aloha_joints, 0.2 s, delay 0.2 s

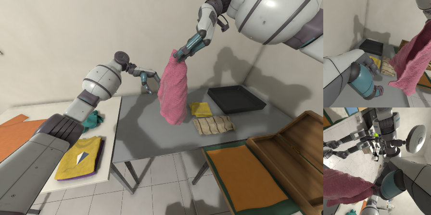R joints 126 53 -80 94 152 -94 -130, 628 -157 1286, 16 69 -71, -98 22 -1, 0, tips 19 48 154, 29 60 154, 7 61 153. L joints 91 15 -46 64 104 -90 -9, 764 -72 1056, -65 -28 -71, -39 92 -1, 36, tips 21 -30 153, 30 -86 155, 6 -87 154. Torso joints 452. Base. Head -10 42. Camera 212 -15 1415, 73 -13 -67, -17 -98 0
[1.589, 0.264, -0.808, 1.124, 1.817, -1.572, -0.160, 0.31, 0.021, -0.030, 0.153, 0.030, -0.086, 0.155, 0.006, -0.087, 0.154, 2.203, 0.934, -1.388, 1.640, 2.661, -1.637, -2.266, 0.00, 0.019, 0.048, 0.154, 0.029, 0.060, 0.154, 0.007, 0.061, 0.153, 0.452, 0.000, 0.000, 0.000, -0.175, 0.734]

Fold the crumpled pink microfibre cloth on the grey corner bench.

[1.594, 0.255, -0.812, 1.113, 1.819, -1.583, -0.169, 0.31, 0.022, -0.029, 0.153, 0.030, -0.087, 0.154, 0.005, -0.087, 0.154, 2.202, 0.936, -1.386, 1.645, 2.662, -1.635, -2.265, 0.00, 0.025, 0.084, 0.137, 0.028, 0.037, 0.143, 0.007, 0.052, 0.149, 0.452, 0.000, 0.000, 0.000, -0.176, 0.735]
